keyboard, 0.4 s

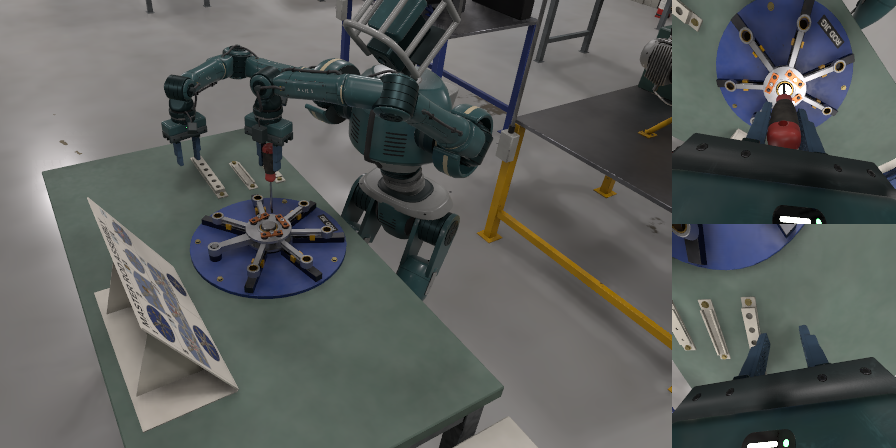R -379 813 1359, 0 100 0, -75 0 -66, 42. L -133 716 1189, 0 100 -1, 85 0 -52, 33. Base. Camera 955, 3 60 80, 100 -4 0

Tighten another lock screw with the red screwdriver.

L> a30 r1 w3 q45 x33
